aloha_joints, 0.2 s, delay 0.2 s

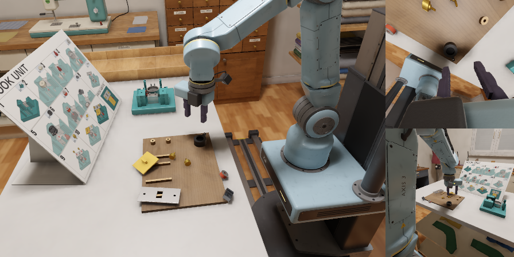R joints 2 7 13 113 -22 71 -55, 437 69 97, 0 -1 -100, 74 -67 1, 42. Torso joints 326. Camera 533 727 542, -8 -81 -59, -99 12 -3
[0.027, 0.114, 0.230, 1.978, -0.379, 1.237, -0.957, 0.59, 0.326]

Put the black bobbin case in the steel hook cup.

[-0.015, 0.159, 0.241, 2.076, -0.336, 1.066, -0.760, 0.59, 0.326]
